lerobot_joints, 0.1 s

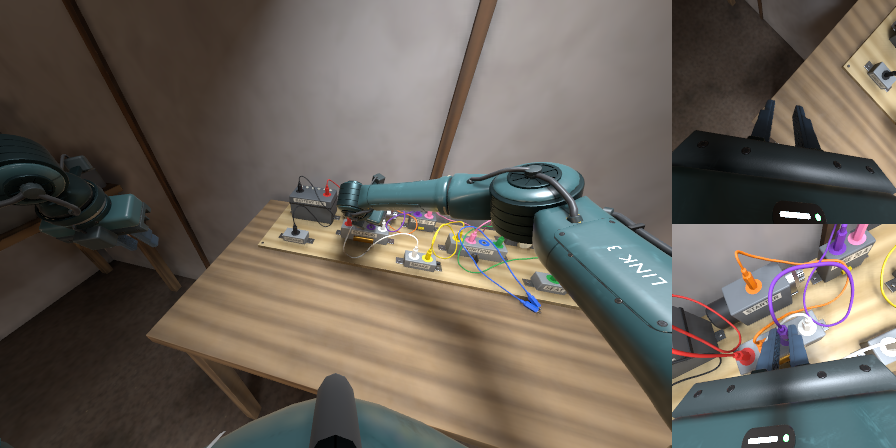R joints 93 8 -115 65 -122 71 -80, 665 -109 94, 59 -35 -73, -50 -87 1, 13. L joints 129 81 -120 122 -101 79 -124, 438 378 210, 42 10 -90, 26 -97 1, 26. Torso joints 385. Base. Head 0 38. Camera 116 0 506, 79 0 -62, 0 -100 0
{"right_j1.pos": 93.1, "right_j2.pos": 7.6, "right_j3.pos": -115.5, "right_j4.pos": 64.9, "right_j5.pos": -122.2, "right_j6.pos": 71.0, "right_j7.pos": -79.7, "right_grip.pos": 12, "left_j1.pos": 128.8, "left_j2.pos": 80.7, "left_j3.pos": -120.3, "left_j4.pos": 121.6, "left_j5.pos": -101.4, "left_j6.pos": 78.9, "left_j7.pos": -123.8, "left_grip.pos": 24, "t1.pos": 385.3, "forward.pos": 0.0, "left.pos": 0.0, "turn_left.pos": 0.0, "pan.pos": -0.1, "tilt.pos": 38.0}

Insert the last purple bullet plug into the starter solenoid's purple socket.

{"right_j1.pos": 92.7, "right_j2.pos": 7.5, "right_j3.pos": -115.7, "right_j4.pos": 64.6, "right_j5.pos": -122.5, "right_j6.pos": 70.6, "right_j7.pos": -79.5, "right_grip.pos": 0, "left_j1.pos": 128.7, "left_j2.pos": 80.7, "left_j3.pos": -120.3, "left_j4.pos": 121.6, "left_j5.pos": -101.4, "left_j6.pos": 78.9, "left_j7.pos": -123.8, "left_grip.pos": 24, "t1.pos": 385.2, "forward.pos": -0.1, "left.pos": 0.0, "turn_left.pos": 0.0, "pan.pos": -0.1, "tilt.pos": 38.0}
